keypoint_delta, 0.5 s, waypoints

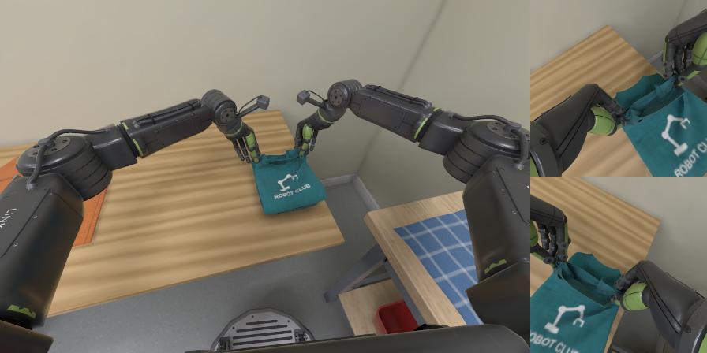R 113 471 501, -21 90 -39, -29 33 90, 3, tips 14 37 126, 21 54 126, 4 56 126, -13 47 122, -27 49 109. L -28 472 472, 34 89 -31, 0 -33 -94, 0, tips 15 -38 125, 23 -51 126, 5 -49 124, -12 -47 122, -28 -49 109. Base. Head -5 50. Camera 592, 0 77 64, 100 0 0

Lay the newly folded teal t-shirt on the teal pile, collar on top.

R499533526504495491506494482t503529488i499485494m501492496r500500500l500501500 L501533526500494485501496485t502474489i496514494m500504498r500500500l500500500 B500500500 E499500
